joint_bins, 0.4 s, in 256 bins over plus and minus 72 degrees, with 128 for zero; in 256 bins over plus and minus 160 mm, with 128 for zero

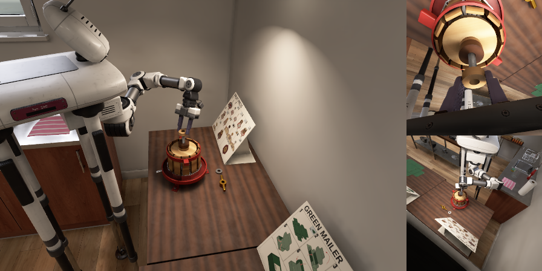R joints -53 98 73 127 49 94 -101, 509 -110 1070, -39 -16 -91, 37 -93 0, 38. Torso joints 669. Base. Camera -40 -949 1730, 52 64 -57, 79 -62 2

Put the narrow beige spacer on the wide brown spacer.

127 125 135 130 135 125 129 65 128 128 128 128
